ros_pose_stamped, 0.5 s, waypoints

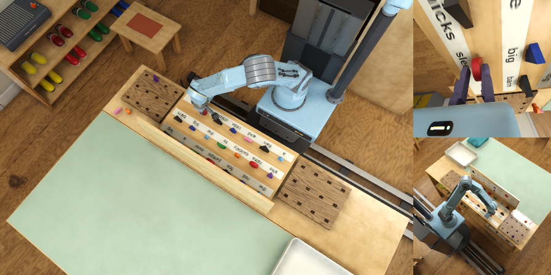R 380 -285 33, 0 0 -100, 100 1 0, 22. Base. Camera 863 173 1342, -27 -26 -93, -57 82 -6
pose: {position: {x: 0.3804, y: -0.2846, z: 0.0333}, orientation: {x: -0.705, y: -0.709, z: 0.000, w: 0.002}}
gripper: {position: 0.0221}
base: {forward: 0.0000, left: 0.0000, turn_left: 0.000}

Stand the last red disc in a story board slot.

pose: {position: {x: 0.3763, y: -0.2875, z: 0.0733}, orientation: {x: -0.705, y: -0.709, z: 0.000, w: 0.002}}
base: {forward: 0.0001, left: 0.0000, turn_left: -0.001}
